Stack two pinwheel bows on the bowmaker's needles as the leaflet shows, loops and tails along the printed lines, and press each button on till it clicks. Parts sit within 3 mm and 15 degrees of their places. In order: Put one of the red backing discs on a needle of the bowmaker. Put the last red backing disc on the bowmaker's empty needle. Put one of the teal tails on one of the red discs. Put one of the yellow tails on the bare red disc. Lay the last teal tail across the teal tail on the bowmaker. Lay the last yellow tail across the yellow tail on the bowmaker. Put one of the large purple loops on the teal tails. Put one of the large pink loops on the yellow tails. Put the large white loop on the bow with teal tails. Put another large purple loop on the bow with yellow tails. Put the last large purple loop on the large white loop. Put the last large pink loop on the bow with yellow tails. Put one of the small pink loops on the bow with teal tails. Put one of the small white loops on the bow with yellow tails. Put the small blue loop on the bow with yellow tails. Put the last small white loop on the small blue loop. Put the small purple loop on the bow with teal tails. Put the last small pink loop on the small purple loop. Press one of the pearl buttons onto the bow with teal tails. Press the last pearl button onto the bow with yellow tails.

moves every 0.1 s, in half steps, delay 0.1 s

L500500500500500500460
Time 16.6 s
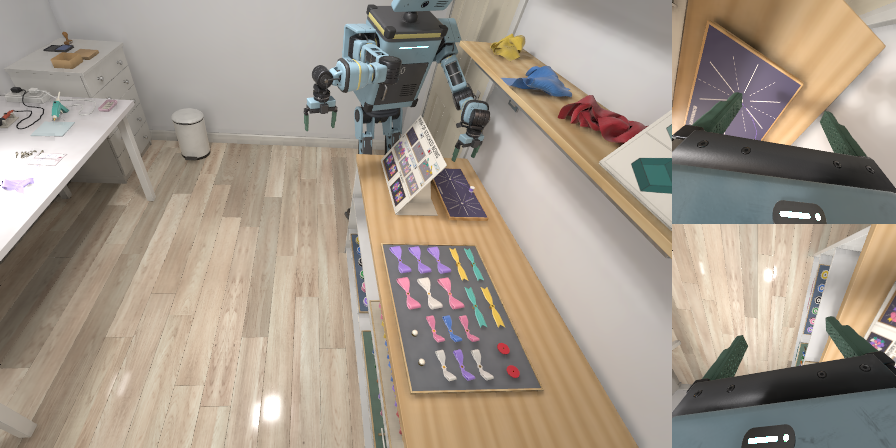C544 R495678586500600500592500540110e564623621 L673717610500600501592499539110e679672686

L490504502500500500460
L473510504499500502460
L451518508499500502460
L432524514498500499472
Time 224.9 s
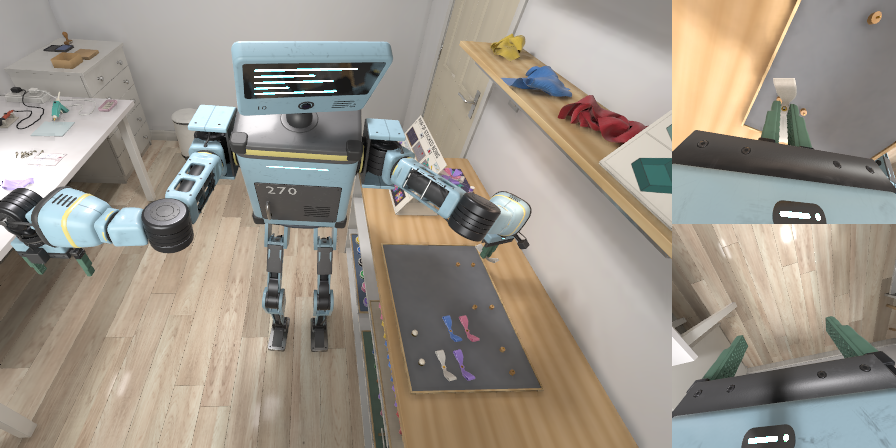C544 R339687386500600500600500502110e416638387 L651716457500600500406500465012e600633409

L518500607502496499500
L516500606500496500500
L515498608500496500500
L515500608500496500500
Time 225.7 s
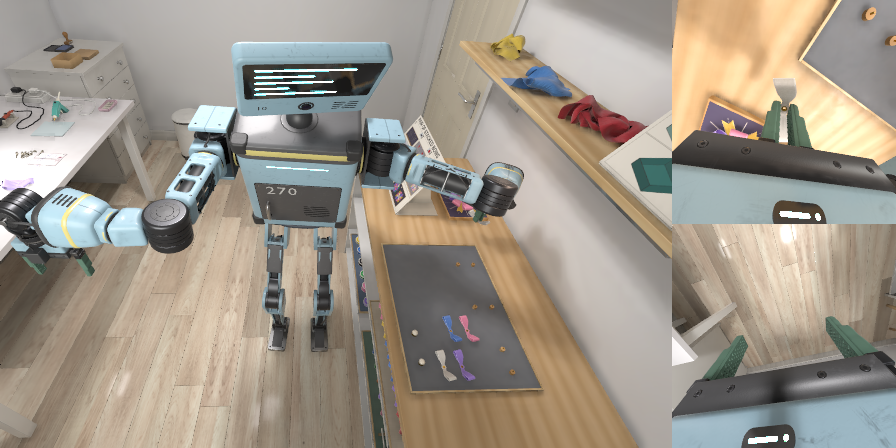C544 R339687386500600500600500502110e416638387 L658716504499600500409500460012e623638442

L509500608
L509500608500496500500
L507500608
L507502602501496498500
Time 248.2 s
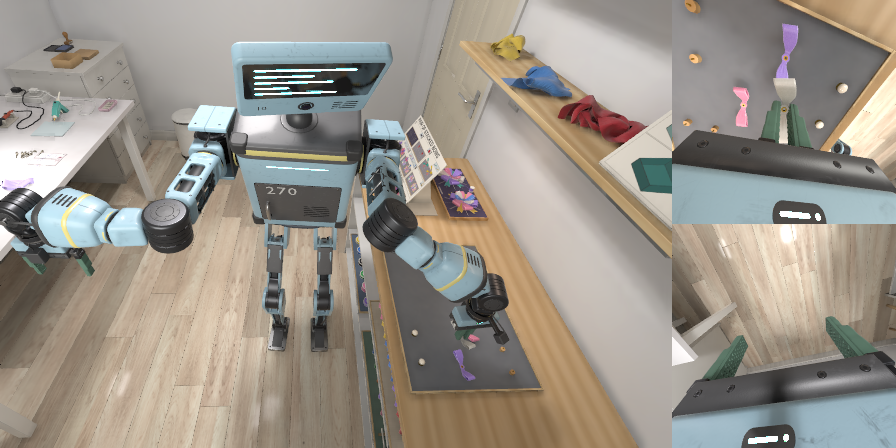C544 R339687386500600500600500502110e416638387 L611717376500600500401500485011e544628389

L554502594500512500500e551494502
L552502594500512500500e555496503
L552500596500512500500e557494506
L550498595500512500500e562496509
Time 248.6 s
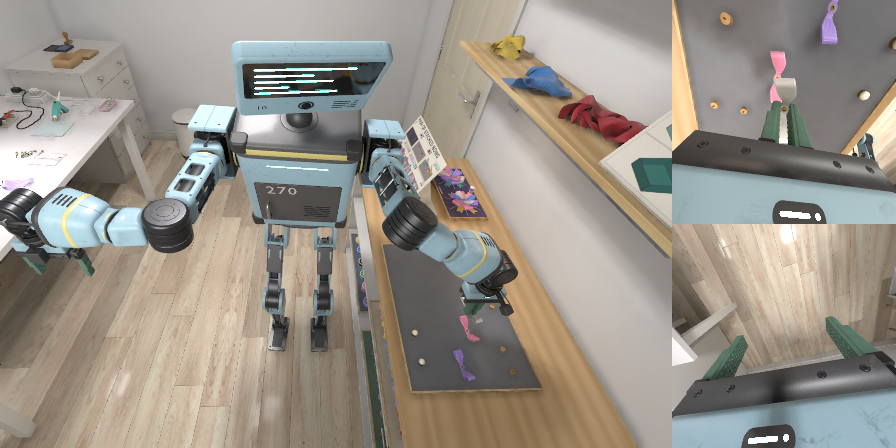C544 R339688386500600500600500502110e416638387 L623717397500600500400500494011e556626390

L548498597500514500500e565500512
L545500598500514500500e568504515
L545502600502514501500e570504518
L543500599502514501500
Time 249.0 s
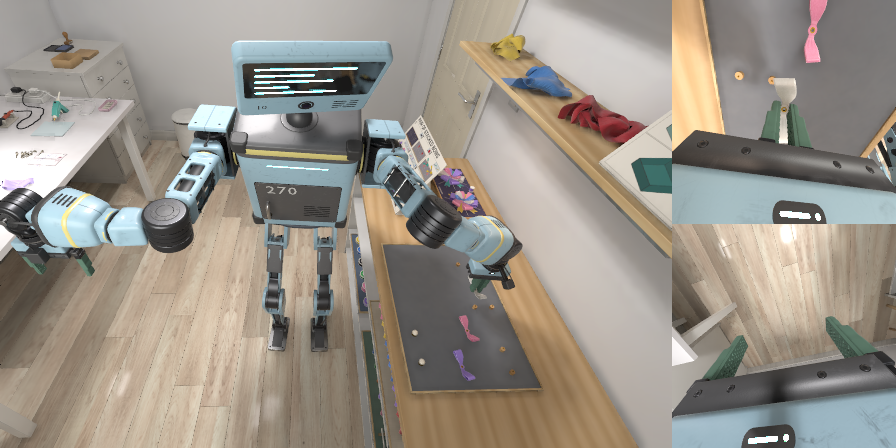C544 R339688386500600500600500502110e416638387 L633717419500600500400500504011e572627393

L540500601500514500500
L540500601500514500500
L538500600501514498500
L536500602500514500500
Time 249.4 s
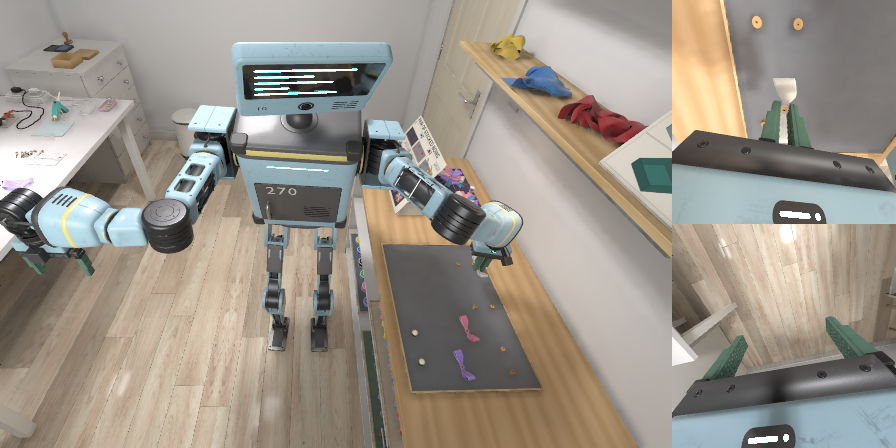C544 R339687386500600500600500502110e416638387 L642717441500600500401500515011e588629400

L533500603500514500500e575508550
L531500604500514500500e574506556
L529500604500514500500
L529500604500514500500
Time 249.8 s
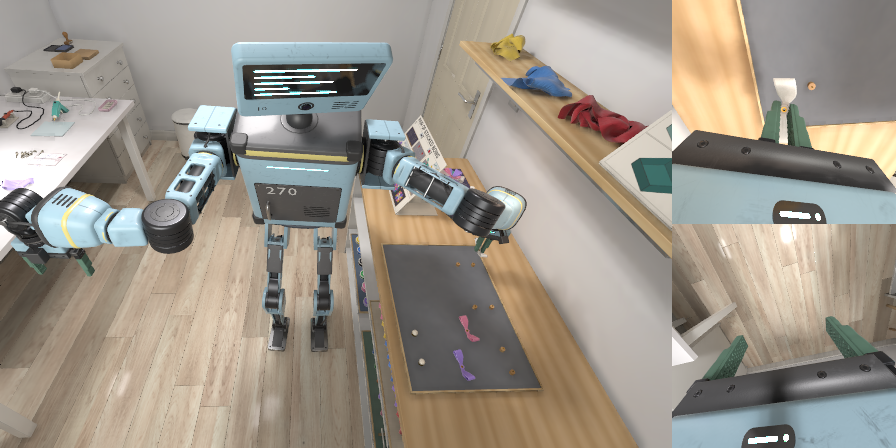C544 R339687386500600500600500502110e416638387 L649717464500600500403500525011e604631412

L526500605501512498500
L525500605501512498500
L522500606500514500500
L520500605500514500500
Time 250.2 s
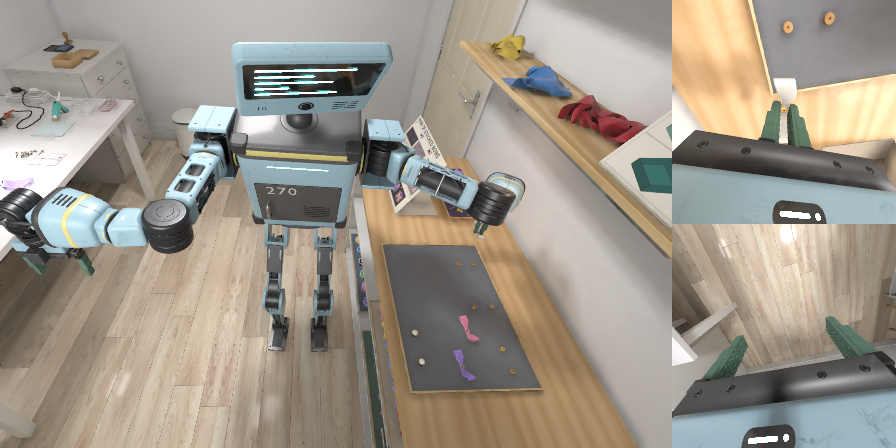C544 R339687386500600500600500502110e416638387 L654717487500600500406500535011e616635428

L518500607500512500500
L518500607500512500500
L516500606501512498500
L513500608501512498500
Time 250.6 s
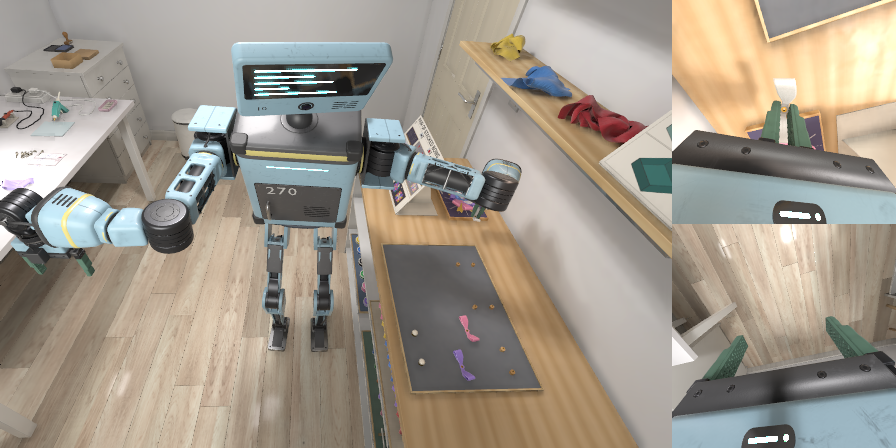C544 R339687386500600500600500502110e416638387 L658717510499600500410499544011e625638447

L511498607501510498500
L509500607500510500500
L507504600500510500500
L506510591501508498500
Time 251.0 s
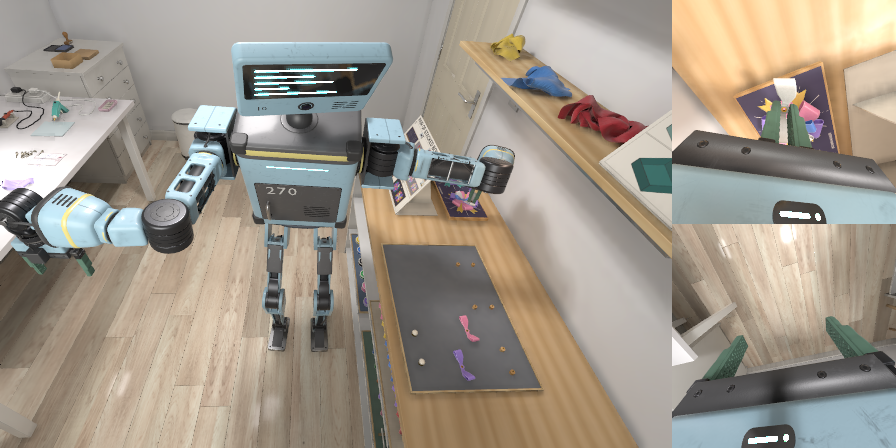C544 R339687386500600500600500502110e416638387 L660717534499600500414499552011e629639470

L504518568501506498500
L503526540501504498500
L503526518
L501522504502502501500
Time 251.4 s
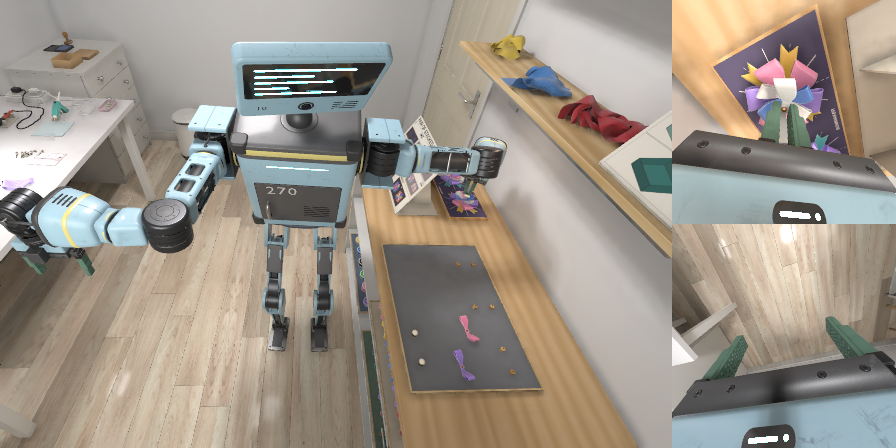C544 R339687386500600500600500502110e416638387 L661721546500600500417500555011e629639481

L500512500
L500504500500500500500
hold
hold
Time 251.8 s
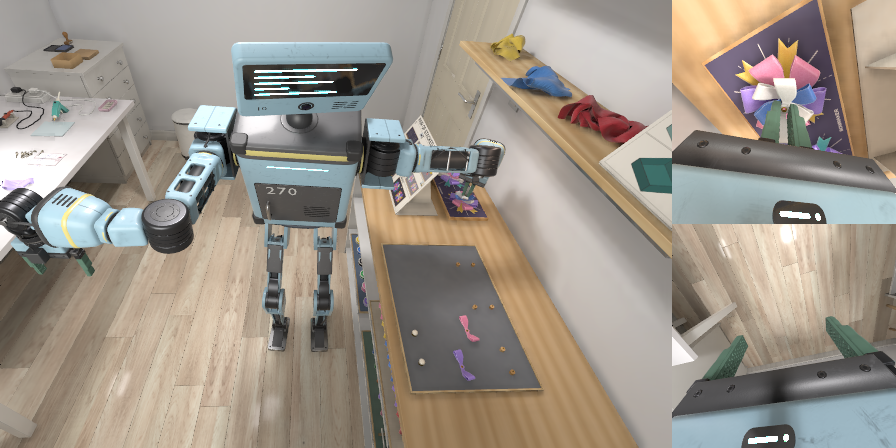C544 R339687386500600500600500502110e416638387 L661724547500600500417500556011e628639483

hold
L501502498
L500506500
L500508500
L500510500
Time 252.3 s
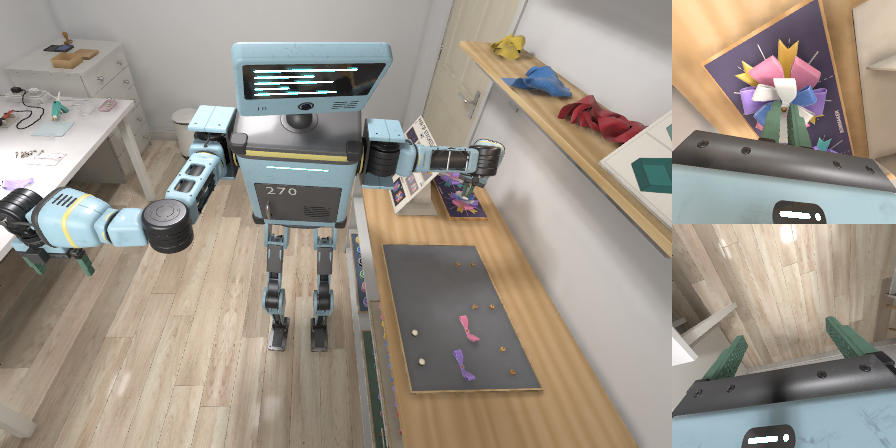C544 R339687386500600500600500502110e416638387 L661725547500600500417500556011e628640483

L500512500
L500510500
hold
L500502500
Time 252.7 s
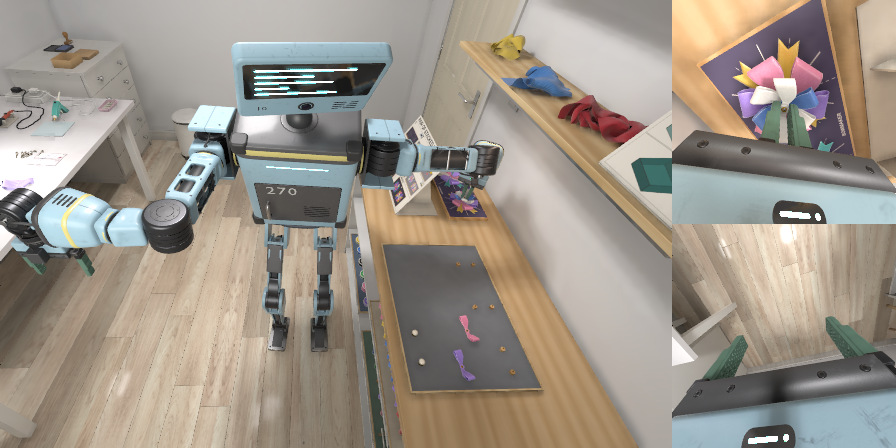C544 R339687386500600500600500502110e416638387 L661727547500600500417500556011e628640484

hold
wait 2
L500500500500500500510
L500498500500500500505
hold
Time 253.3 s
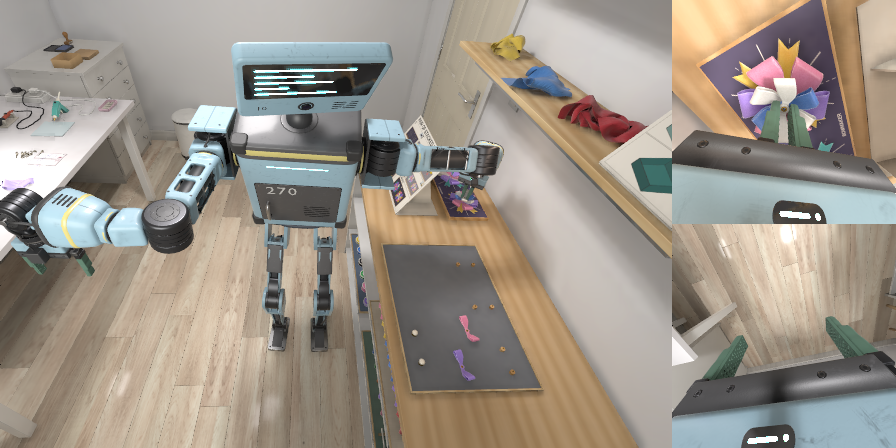C544 R339687386500600500600500502110e416638387 L661727547500600500417500556019e628640484

hold
hold
hold
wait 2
L500482500
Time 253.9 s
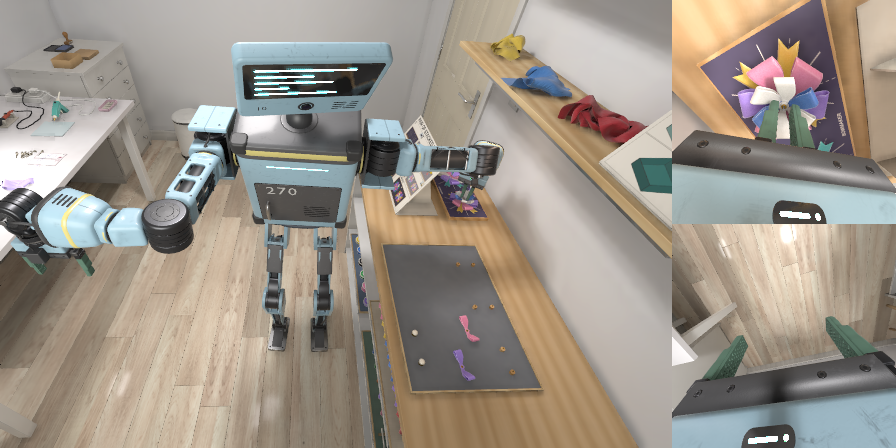C544 R339687386500600500600500502110e416638387 L661727547500600500417500556016e628640484

L500464494500500500514
L499458473500498500500
L498462448500496500500
L498474420499492502500
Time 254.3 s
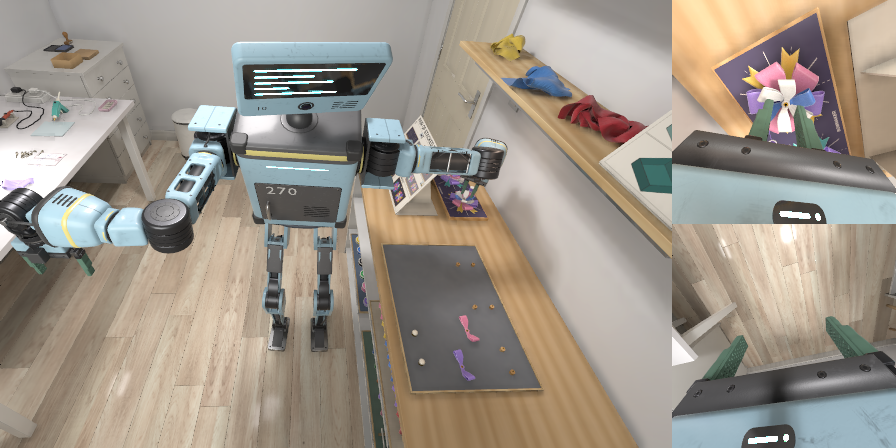C544 R339687386500600500600500502110e416638387 L661719541500600500416500554030e629639474

L497486401499490502500
L495496393500490500500
L491500392500490500500
L491500392499488502500
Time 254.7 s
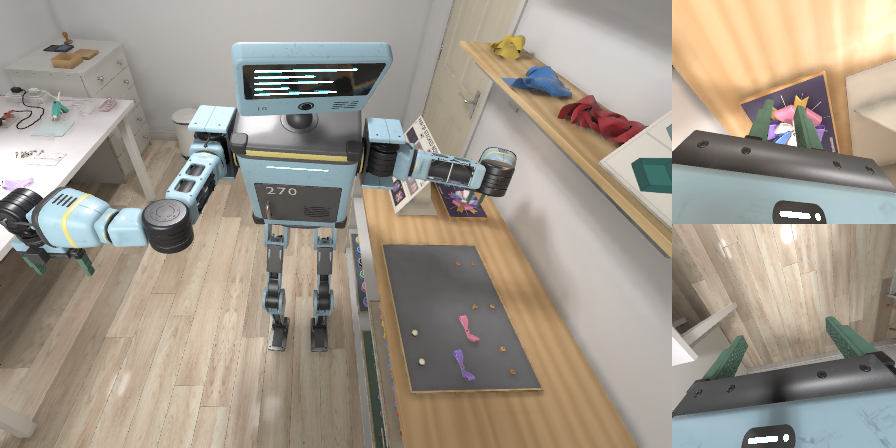C544 R339687386500600500600500502110e416638387 L660717518500600500412500548030e627638452

L489500393499488502500
L487500392500488500500
L487500392500488500500e459482416
L486500394499486502500e457482423
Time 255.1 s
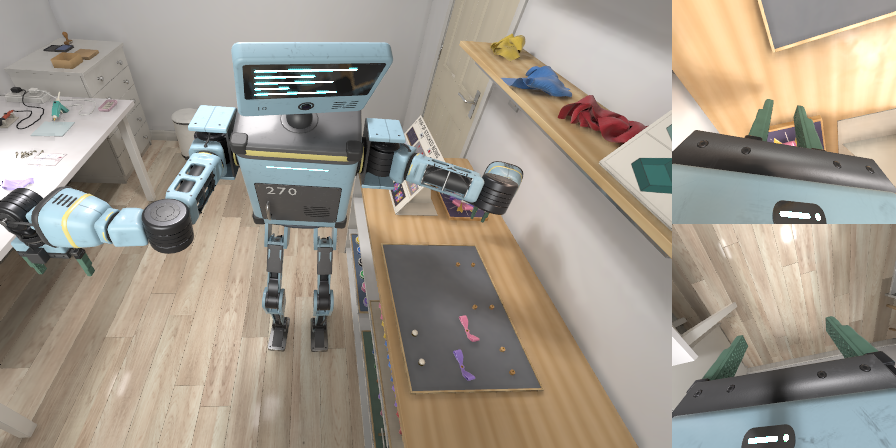C544 R339687386500600500600500502110e416638387 L657717494500600500408500539030e619636432

L484500396499486502500
L482502395500486500500
L480500395500486500500
L478500394500486500500
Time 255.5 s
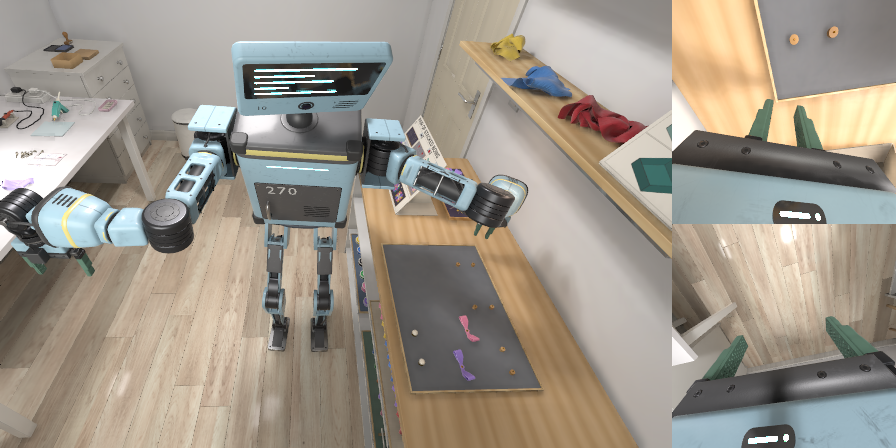C544 R339687386500600500600500502110e416638387 L654717474500600500405500530030e610634420

L476500393500486500500
L474500395500486500500
L473500397499486502500e436484453
L473500397499486502500e435484457
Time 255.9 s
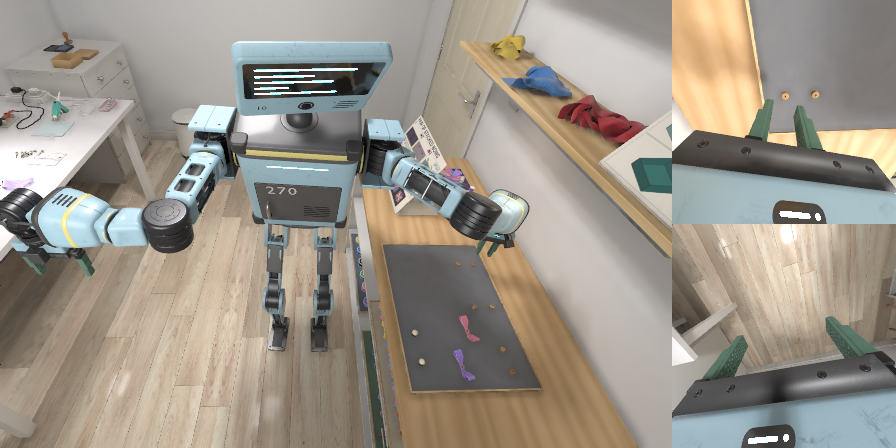C544 R339687386500600500600500502110e416638387 L648717448500600500402500518030e593631403

L471500396500486500500e434488461
L469500398500486500500
L467500397500486500500
L464502398500486500500
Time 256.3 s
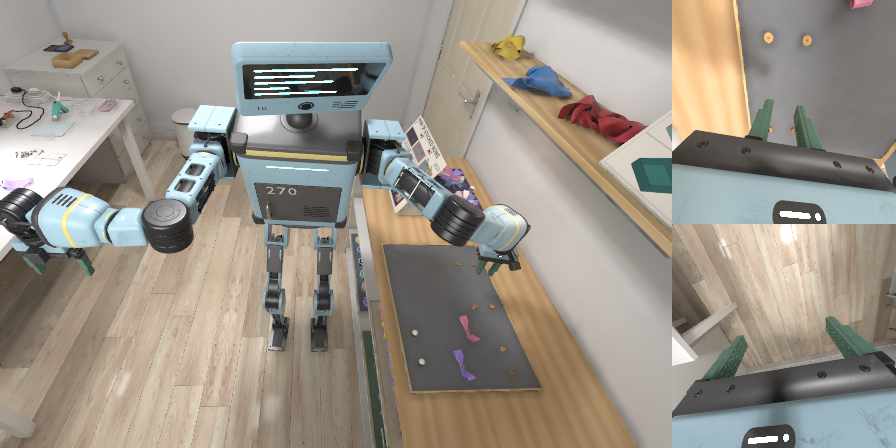C544 R339687386500600500600500502110e416638387 L641717425500600501400500507030e578629395

L464500398498486499500
L464500398498488499500e441496481
L462500400500488500500e444496486
L459500401500486500500e445500489
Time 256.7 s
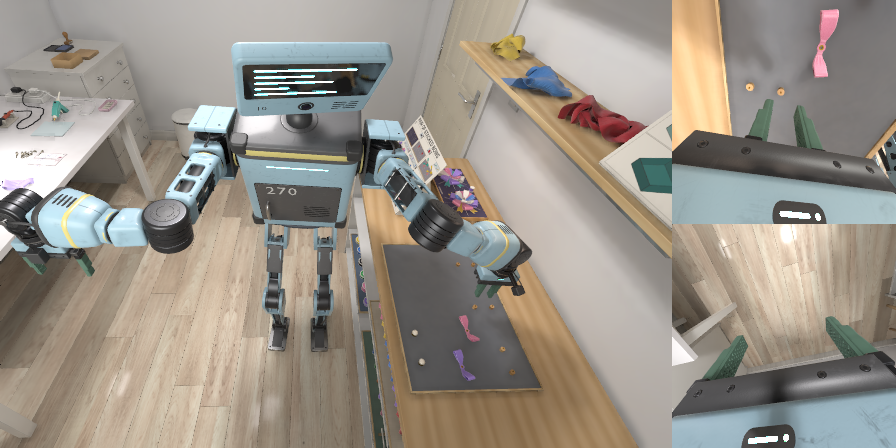C544 R339688386500600500600500502110e416638387 L633717403500600500400500498030e564629391

L457500401500486500500e449504490
L455502402500488500500e453508491
L455498402500488500500e456508494
L454500404500488500500e464510496
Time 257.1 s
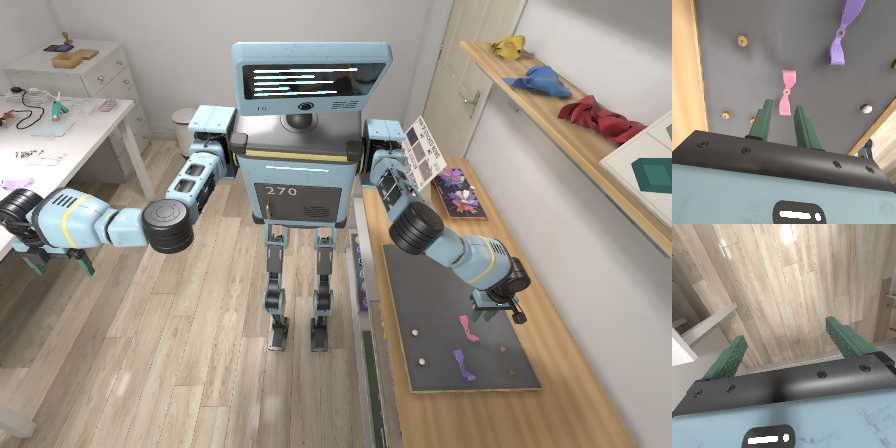C544 R339687386500600500600500502110e416638387 L624717381500600501401500488030e554630389

L454506406498488499500e468516497
L455516410498490499500e476522497
L458528422500490500500e486528498
L471546448500492500500
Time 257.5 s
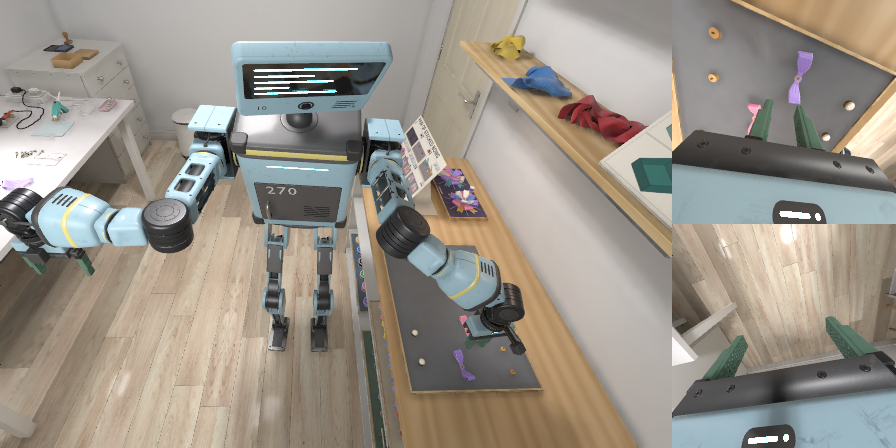C544 R339688386500600500600500502110e416638387 L614720362500600501402500480030e548635389

L485552473498494499500
L496544491
L501528498
L500512500
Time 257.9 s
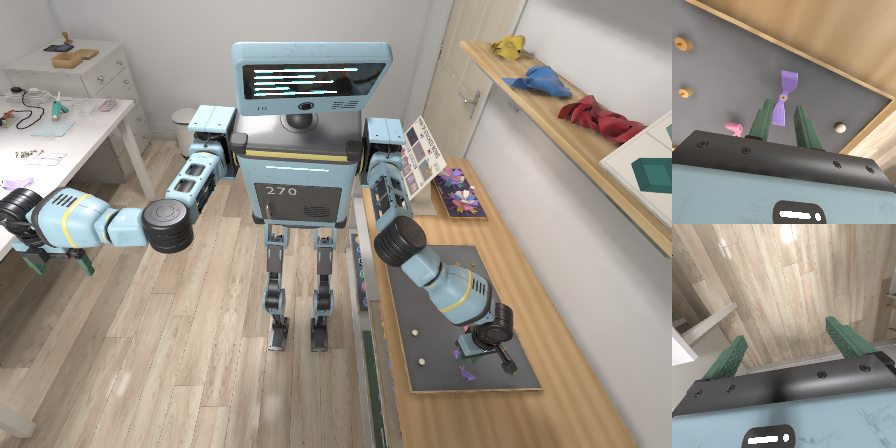C544 R339687386500600500600500502110e416638387 L612729358500600501403500477030e549641389

hold
hold
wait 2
L502510501
L502522501
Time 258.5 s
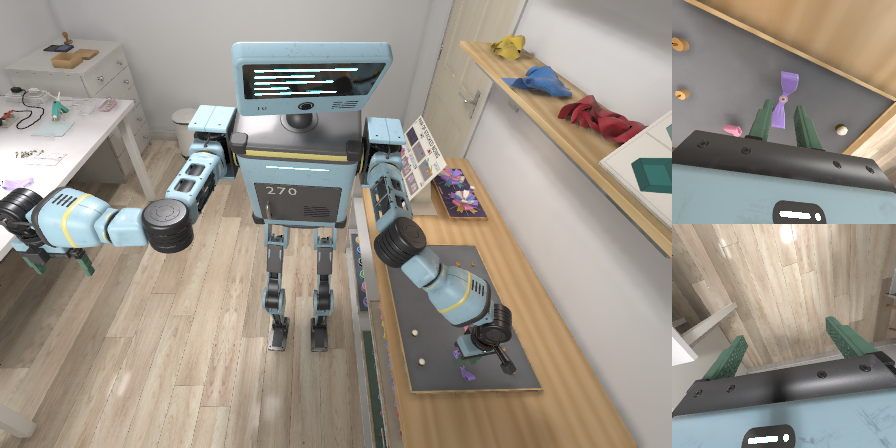C544 R339687386500600500600500502110e416638387 L612730358500600500403500477030e549642389

L501530502
L500530500
L500524500
L500516500
